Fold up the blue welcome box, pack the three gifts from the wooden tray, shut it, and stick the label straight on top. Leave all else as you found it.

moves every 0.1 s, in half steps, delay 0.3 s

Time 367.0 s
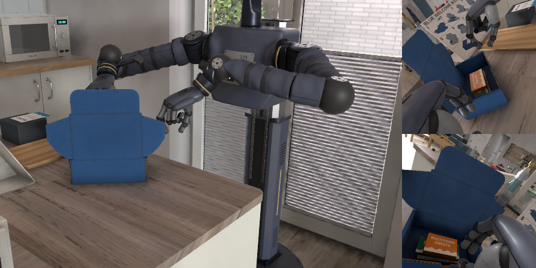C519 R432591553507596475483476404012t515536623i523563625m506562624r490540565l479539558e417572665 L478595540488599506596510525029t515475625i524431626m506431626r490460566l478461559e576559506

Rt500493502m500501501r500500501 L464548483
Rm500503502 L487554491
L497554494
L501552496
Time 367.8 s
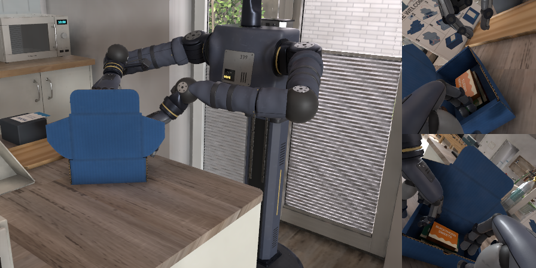C519 R433591556498597476492476403015t515532624i523562625m506562625r490540566l478539560e417572667 L462614535492600499598508518028t515474625i524432625m506432626r490460566l478461559e565569510

R500500500 Li500505500
Lt500495500i500505500m500506500
Lt500495500i500505500m500506500
Lt500495500i500505500m500506500
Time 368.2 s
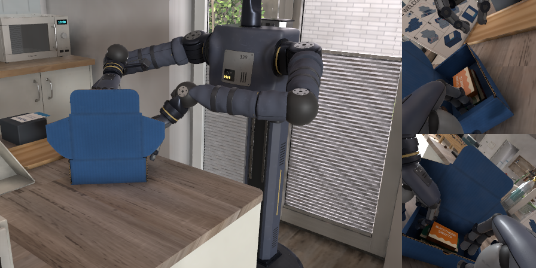C519 R433591556498597476492476403015t515532624i523562625m506562625r490540566l478539560e417572667 L462615535492600499598508518021t515471625i524435625m506435626r490460566l478461559e565569510

Lt500495500i500505500m500506500
Lt500495500i500506500m500506500
Lt499500500i500506500m500501500
Li500506500m500500499
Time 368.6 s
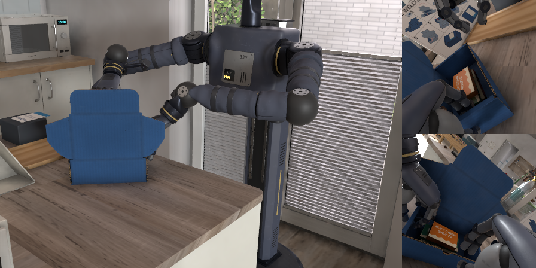C519 R433591556498597476492476403015t515532624i523562625m506562625r490540566l478539560e417572667 L462615535492600499598508518009t516466625i524441626m506442626r490460566l478461559e565569510

Lt501485495i499506497m499508496r500500499
Lt503472488i497511494m499514493r500500497l501500497
Lt505463482i496515492m499518491
Lr500500497
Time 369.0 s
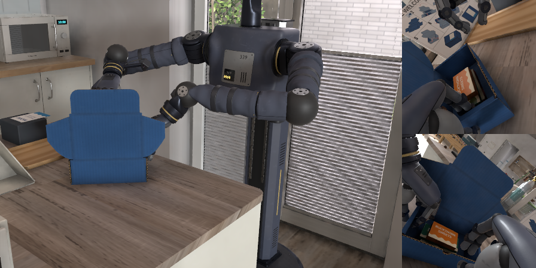C519 R433592556498597476492476403015t515532624i523562625m506562625r490540566l478539560e417572667 L461615535492600499598508518006t515465625i524445626m506443625r490460565l478461559e565569510

Lt505466483i497516493r500500497l501499498
Ll501499498
Lr500500497l500500498
Ll500500498
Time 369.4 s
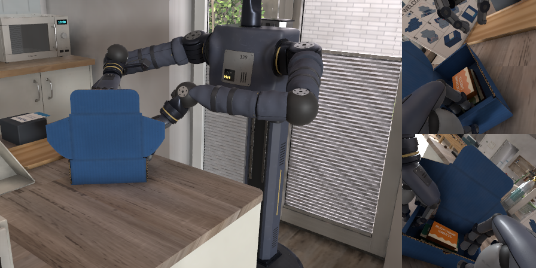C519 R433592556498597476492476403015t515532624i523562625m506562625r490540566l478539560e417572667 L462615535492600499598508518003t514463624i524445625m503444625r491460562l479461556e565569510

Lr499499497l500500498
hold
Lm502517490l500499498
R503498500 L501498499
Li495516492r500499499
Lm497516491l500499499
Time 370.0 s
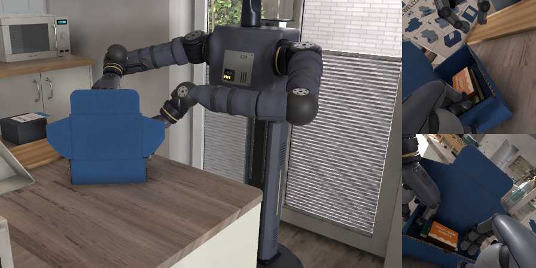C519 R433591556498597476492476403015t515532624i523562625m506562625r490540566l478539560e417572667 L462615535492600499598508518003t514463624i525445625m503445625r490459558l479460553e565569510

hold
Lr500499499
L510498492500506500500m503518490
L527498473500518500500
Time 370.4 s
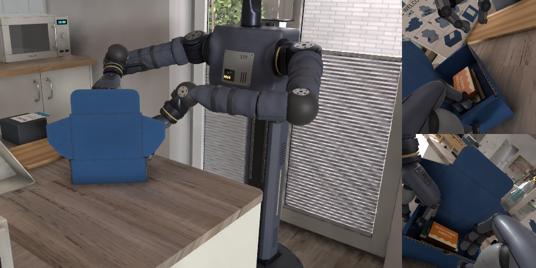C519 R433591556498597476492476403015t515532624i523562625m506562625r490540566l478539560e417572667 L462615535492600499598508518003t515463624i527446625m504444625r490458557l478459551e565569510

L541498459500526500500i493517492r500499500e553480486
L545498454500528500500m499516491e557480487
L545498454501528501500e555482490
L542498454501528501500e548492495
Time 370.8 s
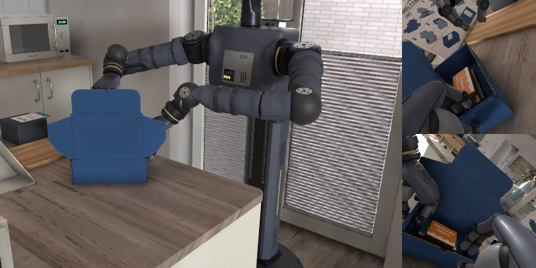C519 R433591556498597476492476403015t515532624i523562625m506562625r490540566l478539560e417571667 L465615531492600499599508509003t517463624i527445625m507445625r490458556l478458551e572566508

L539498454500528500500i491517491m503519489e542498498
L539500454500530500500e535502500
R517504491 L539500452500530500500e530502500
R544508470 L539498452500532500500i495517492m499516491
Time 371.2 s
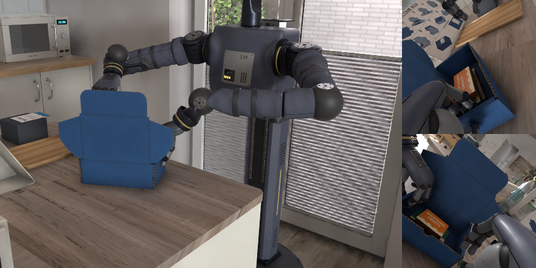C519 R433591556498597476492476403015t515532624i523562625m506562625r490540566l478539560e417571667 L475614521492600501599509488003t515464624i528447624m501445625r490457556l478458551e582564507

R565510456 L536498452500532500500
R570510450e505516429 L536500452500532500500
R570510450500498500500 L535500453500530500500i500515493m498515492
R570510453 L532498456500530500500
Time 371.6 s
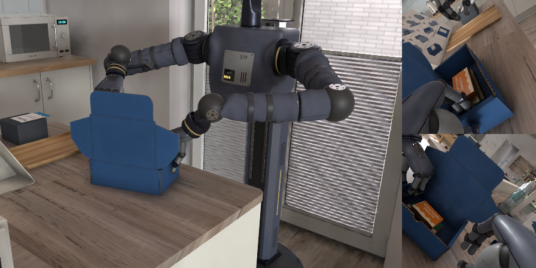C519 R439592552498597476492476403015t515532624i523562625m506562625r490540566l478539560e417574659 L483614511492600503594508466003t515463624i521445625m507445625r490457556l478458551e587566507

R554508465 L524500468500524500500
R526504483 L511500485500512500500
hold
L499498501
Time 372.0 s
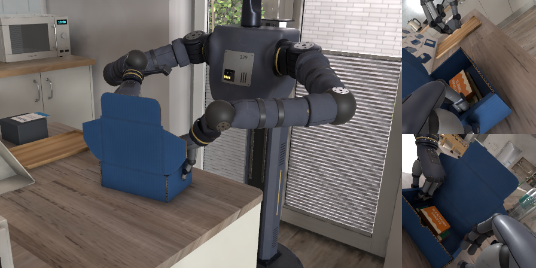C519 R454595542499597476493476403015t515532624i523562625m506562625r490540566l478539560e420578644 L490614501493600505584509446003t517463624i521445625m509445625r490457556l478458551e587567507

hold
hold
L500498500500508500500
L501498501500516500500
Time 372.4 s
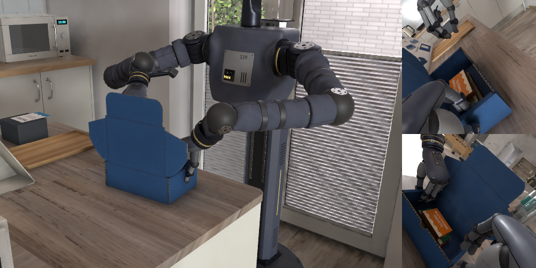C519 R456595541499597476492476403015t515532624i523562625m506562625r490540566l478539560e420578643 L491615500493600505582509444003t517463624i522445625m509445625r490457556l478458551e586567507

L500498503500518500500
L500500500500516500500t501473488i499513495m497511494
L500498500500510500500t499491497i500505498m499504498
Lt499501500i500499500m500499500
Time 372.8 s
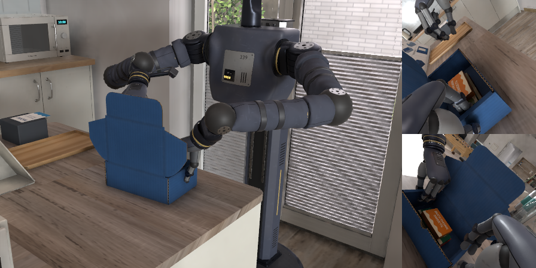C519 R456595541499597476493476403015t515532624i523562625m506562625r490540566l478539560e420578643 L491614500493600506578509438003t518463624i522444625m509446625r490457556l478458551e584568507

Lt499502500i499498500m501497500
Lt499503500i499497500m501496500
Lt499503500i499497500m501496500
Lt498510500i500490500m501488500r500502503l500502504
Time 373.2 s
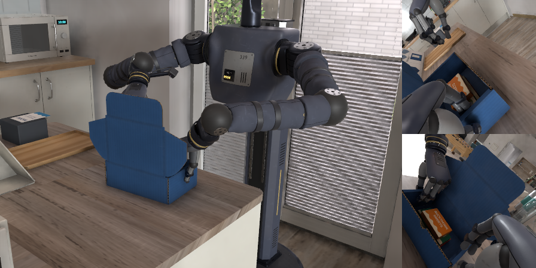C519 R456595541499597476492476403015t515532624i523562625m506562625r490540566l478539560e420578643 L491614500494600506574509433007t518465625i522442625m509445625r490457556l478458551e582568507

Lt498508500i501492500m499490500r500503504l500501503
Lr500502506l501502506
Li501499500
Lt499500500m498499500l500500503
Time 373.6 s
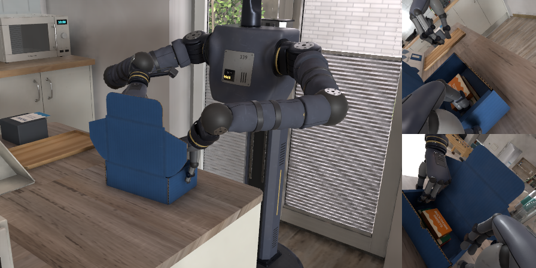C519 R456595541499597476492476403015t515532624i523562625m506562625r490540566l478539560e420578643 L491614500494600506574509433021t517472625i522435626m509436625r490458558l478460553e582568507

Lr500500502l500500502
L500496500r500500502l500500502
L501472501i501500500r500500502
L501444501r500500502e507470495
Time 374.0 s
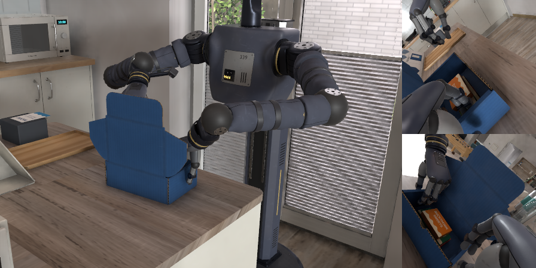C519 R456595541499597476492476403015t515532624i523562625m506562625r490540566l478539560e420578643 L491614500494600506574509433028t515475625i523432625m507432625r490460563l478460557e582568507

L506434500500498503500
L515442495503494506500
L531458487509484511500
L543472477512476519500
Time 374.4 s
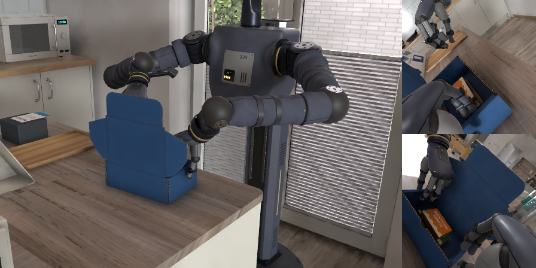C519 R456595541499597476492476403015t515532624i523562625m506562625r490540566l478539560e420578643 L491606500493600506574509434028t515475625i524432625m506431625r490460565l478461559e584563507

L550480472514474523500
L548480471515474522500
L540480471515474522500
L531482472514474521500e560502517
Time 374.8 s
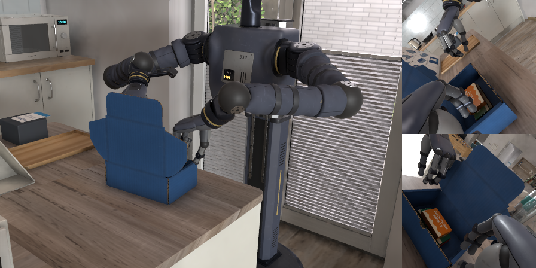C519 R456595541499597476493476403015t515532624i523562625m506562625r490540566l478539560e420578643 L498598497481598510581521445028t515475625i524432625m506431625r490460566l478461559e598564508

L519486474515472513500
L509490478519470506500
L503494481520470502500
L499494483521470498500
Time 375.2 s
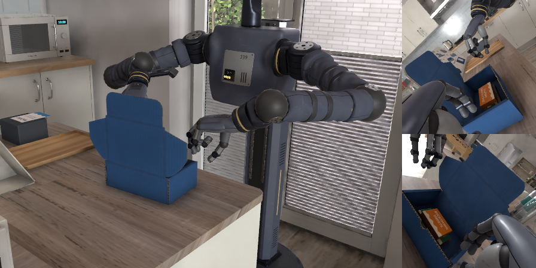C519 R456595541499597476493476403015t515532624i523562625m506562625r490540566l478539560e420578643 L505594491464592515585539465028t515475625i524432625m506431625r490460566l478461559e611565511

L497492486520470496500
L495492485520470496500
L495494485520470496500
L494494483521468495500
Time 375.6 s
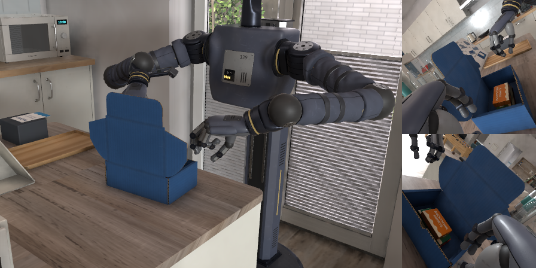C519 R456595541499597476492476403015t515532624i523562625m506562625r490540566l478539560e420578643 L506592487460589520590543491028t515475625i524432625m506431625r490460566l478461559e614564513

L491494483521468495500
L491494483520470496500t500499500m500501500e506480500
L491494483520470496500
L489492482520468496500
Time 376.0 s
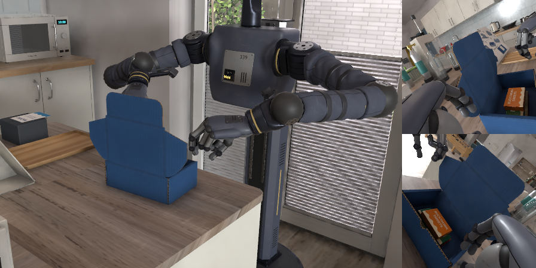C519 R456595541499597476492476403015t515532624i523562625m506562625r490540566l478539560e420578643 L504590484457587524590539519028t515475625i524432625m506431625r490460566l478461559e615562513

L488494484520468496500
L489494485520470496500
L489492485521470498500
L488492484522470496500
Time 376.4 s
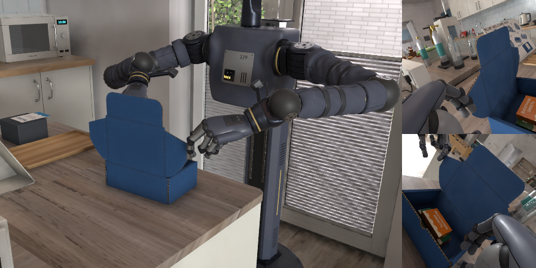C519 R456595541499597476493476403015t515532624i523562625m506562625r490540566l478539560e420578643 L502589480454584527584532545027t515474625i524432625m506432625r490460566l478461559e615558512

L488494484521468495500
L489494485521468495500
L489494485520470496500
L491494483520470496500
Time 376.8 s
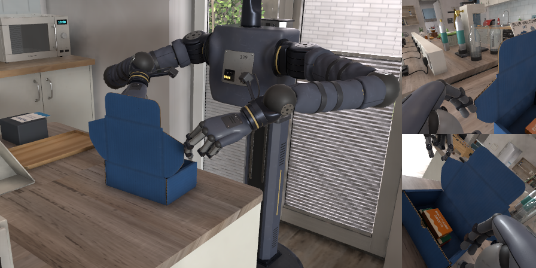C519 R456595541499597476493476403015t515532624i523562625m506562625r490540566l478539560e420578643 L499587476449581530572520567026t515474625i524433625m506432625r490460566l478461559e614555511

L489494482520468496500
L489494485520470496500
L494496492513482498500
hold
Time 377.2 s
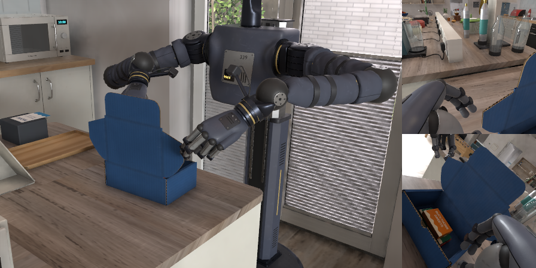C519 R456595541499597476493476403015t515532624i523562625m506562625r490540566l478539560e420578643 L497586473445578529555507584027t515474625i524432625m506432625r490460566l478461559e611552510

hold
L500498500500500500500
hold
Le497508500
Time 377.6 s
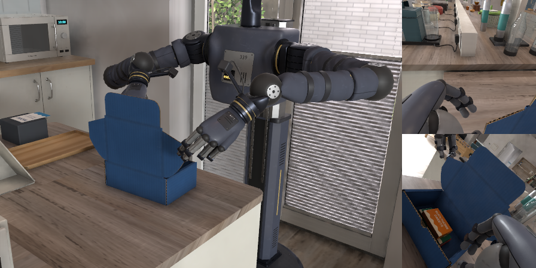C519 R456595541499597476492476403015t515532624i523562625m506562625r490540566l478539560e420578643 L496586471443576529545500589027t515474625i524432625m506432625r490460566l478461559e609551510

Le497524500
Le499538501
Le496540502
Le497538503
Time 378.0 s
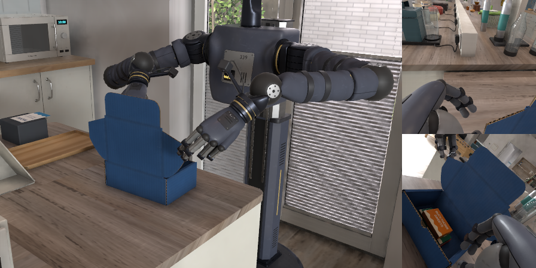C519 R456595541499597476492476403015t515532624i523562625m506562625r490540566l478539560e420578643 L496585471443577529545500589027t515474625i524432625m506432625r490460566l478461559e609554510

Le494538503
L499500501e492540503
Le489540503
Le487542505
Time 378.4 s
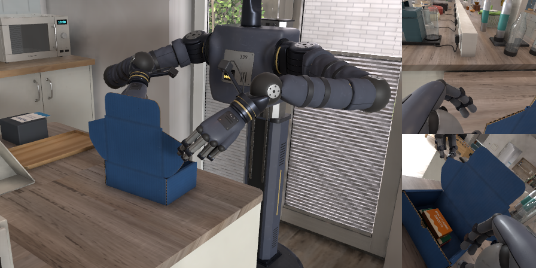C519 R456595541499597476493476403015t515532624i523562625m506562625r490540566l478539560e420578643 L496585471442576529545500589027t515474625i524432625m506432625r490460566l478461559e608562510

Le486542506
Le483542506
hold
hold
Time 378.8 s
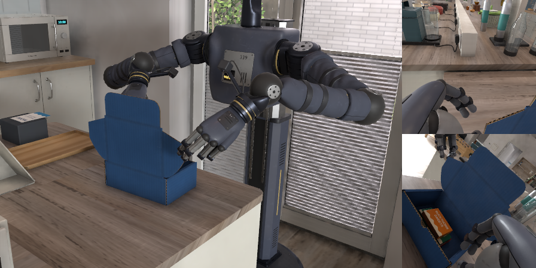C519 R456595541499597476492476403015t515532624i523562625m506562625r490540566l478539560e420578643 L496585471442576529545500589027t515474625i524432625m506432625r490460566l478461559e606571511

hold
hold
R521512465501498501500 L485500516500496500500
R544524431504496501500 L469500531500492500500
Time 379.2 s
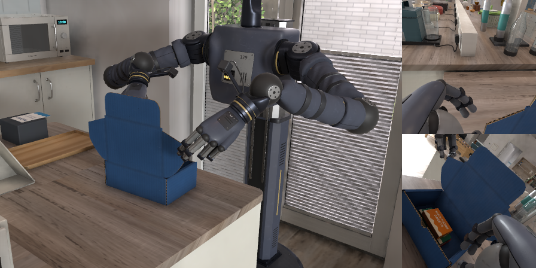C519 R456595541499597476492476403015t515532624i523562625m506562625r490540566l478539560e420578643 L496585471443576529545500589027t515474625i524432625m506432625r490460566l478461559e604574512

R551530417506496500500 L462502536500490500500
R547530419506496500500 L468502533500490500500
R534532431514494499500 L478500524500494500500
R516534444524494500500
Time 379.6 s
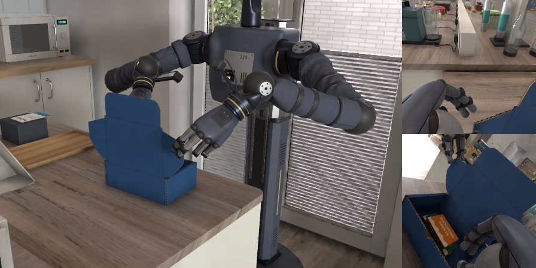C519 R463599529499598479495479402015t515532624i523562625m506562625r490540566l478539560e425581630 L490586476441577526540500591027t515474625i524432625m506432625r490460566l478461559e602575511

R505534453530494500500
R501532460533494500500
R500526470533492500500
R499520480530490500500e530470452
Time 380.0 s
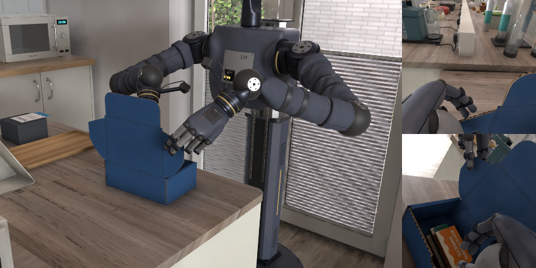C519 R468607517500600495499495400015t515532624i523562625m506562625r490540566l478539560e433578614 L488585479441577524538500593027t515474625i524432625m506432625r490460566l478461559e600576511

R500522492518494501500
R500522497
R499524501
R497522503i501504502m500503501
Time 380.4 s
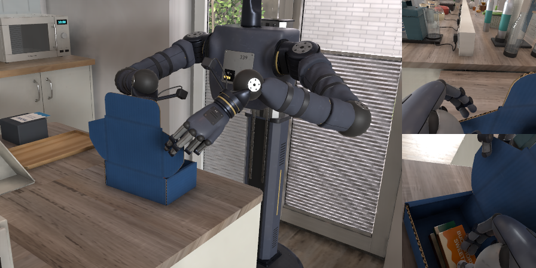C519 R468611513500599515505515401014t515532624i523560624m506560625r490540566l478539560e440573604 L488585479441577525538500593027t515474625i524432625m506432625r490460566l478461559e600576511

hold
Ri501506503m500504502
Ri502507503m500505502
Ri502508503
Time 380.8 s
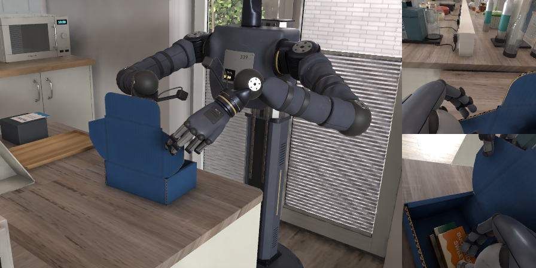C519 R468612512500599514505514401012t515532624i523557624m506559624r490540566l478539560e440573603 L488585479440576525538500593027t515474625i524432625m506432625r490460566l478461559e600576511

Ri502509503m501505502 L497504497
Ri502510503 L496504496
Ri502511503m501505503 L496504496
hold
Ri502512503
Ri502512503
